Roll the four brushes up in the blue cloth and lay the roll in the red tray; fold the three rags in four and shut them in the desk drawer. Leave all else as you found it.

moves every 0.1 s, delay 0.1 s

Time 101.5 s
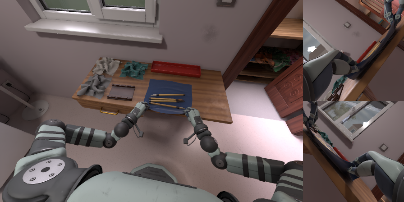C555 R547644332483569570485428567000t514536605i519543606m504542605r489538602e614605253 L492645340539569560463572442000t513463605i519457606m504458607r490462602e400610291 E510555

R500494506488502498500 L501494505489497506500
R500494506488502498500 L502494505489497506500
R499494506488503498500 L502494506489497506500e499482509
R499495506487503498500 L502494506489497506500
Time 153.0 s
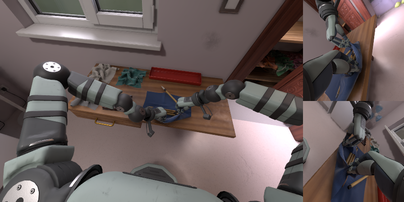C555 R538636328500600500406500533000t512535606i518543606m504542606r490539602e606566276 L512644317517599501419514443000t513463605i520455606m502462606r490462602e423564315 E510555

R504497487500505500500 L501500499
R504499487500505500500 L501501499
R503500488500504500500 L501501499
R503501488500504500500 L501501500
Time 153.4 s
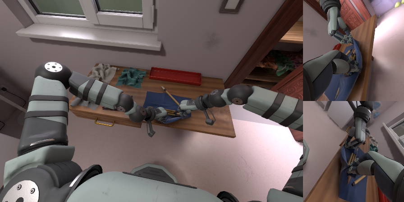C555 R540635323500600500408500539000t512535606i518543606m504542606r490539602e610566271 L513644317517599501419514443000t513463605i520455606m502462606r490462602e424564315 E510555

R503502488500504500500 L500501500
R503504487500504500500 L500502499
R502506487500504500500 L500502500
R502507486500504500500e507508491 L500502500
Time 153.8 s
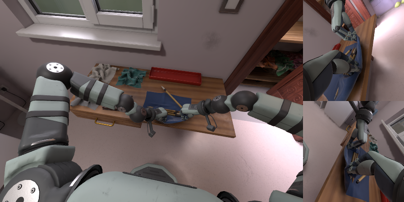C555 R541637318500600500411500545000t512535606i518543606m504542606r490539602e613567267 L513645317517599501419514443000t513463605i520455606m502462606r490462602e424565315 E510555

R502508486500504500500e505509492 L500503500
R501508488500503500500 L500503499
R500505492500502500500 L500502499
hold
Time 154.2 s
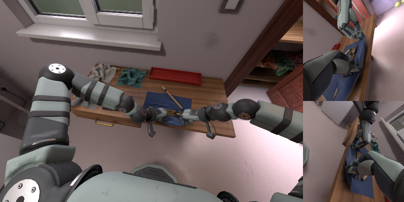C555 R542641313500600500413500549000t512535606i518543606m504542606r490539602e616570263 L513646318517599501419514443000t513463605i520455606m502462606r490462602e424566316 E510555

hold
hold
L499500497t503471486i496519491m502506495r500498500
L498501495t501488494i498505497m500495498r499492501
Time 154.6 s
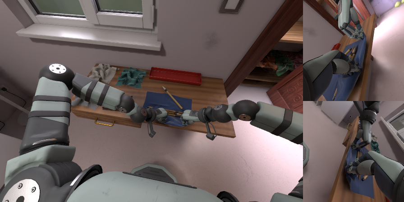C555 R542641313500600500413500550000t512535606i518543606m504542606r490539602e616570263 L514647318517599501419514443000t513463605i520455606m502462606r490462602e425566316 E510555

Lt500510499i498492499m500482501r499484501
Lt500518500i499488499m500484501r500485500
Lt500521500i498487499m501485500r501491499
Lt500512500i499492500m502493499r501493500
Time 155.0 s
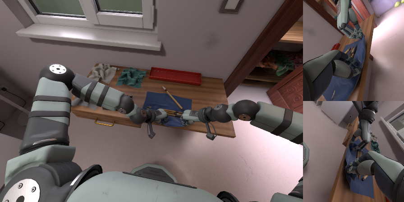C555 R542641313500600500413500550000t512535606i518543606m504542606r490539602e616570263 L513647317517599501419514443015t513473605i518446606m502446606r489446602e425566316 E510555

Lt500504500i500498500
Lr500497500
Lt500499500
hold
hold
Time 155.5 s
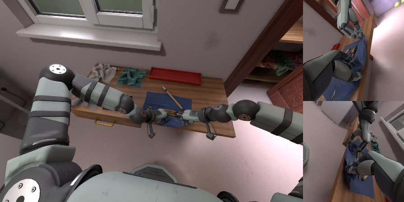C555 R542641313500600500413500550000t512535606i518543606m504542606r490539602e616570263 L513647317517599501419514443027t513481605i518441605m504441605r490441602e424566316 E510555

L500490499500502502500t500503500i500497500m499497500r500496500
L500480498500504504500t500507500i500493500m499493500r500493500
L500478498500504505500t500509500i500491500m500492500r500491500
L499481498500505505500m500494500
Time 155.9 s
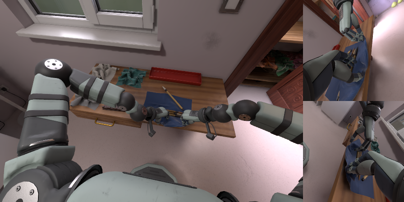C555 R542641313500600500413500550000t512535606i518543606m504542606r490539602e616570263 L513642316513599500416511446035t513484605i518437605m503436605r490436602e426562315 E510555

L498486500500507504500
L496490503500510503500
L494492508501512503500
L491493511501513503500
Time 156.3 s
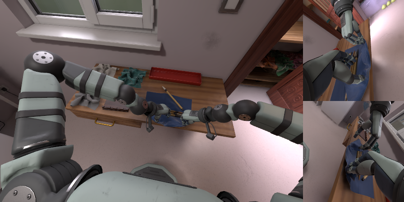C555 R542641313500600500413500550000t512535606i518543606m504542606r490539602e616570263 L512637317507600499410506457045t513489605i518432605m503432605r490431602e426555314 E510555

L489495515501513503500
L488496518501513502500e488502496
L488496519501513502500e490502497
L488496519501513502500e495501498
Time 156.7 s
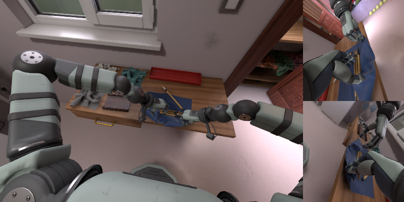C555 R542641313500600500413500550000t512535606i518543606m504542606r490539602e616570263 L507634324504600500403503475045t513489605i518432605m503432605r490431602e421553312 E510555

L489498518501513503500e500499500
R500500499 L491500516500513502500
L493503515500513501500
L493506515500513501500
